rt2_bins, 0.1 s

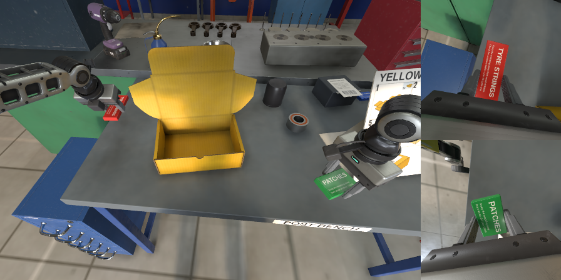R 346 -310 80, 0 0 -100, 94 35 0, 54. L 634 333 71, 44 0 -90, -1 -100 0, 47. Base. Head 0 49. Camera 118 0 498, 66 0 -75, 0 -100 0

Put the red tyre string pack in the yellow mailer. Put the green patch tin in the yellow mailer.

0 138 138 135 128 127 123 137 111 125 133 128 130 130 154 128 128 128 128 128
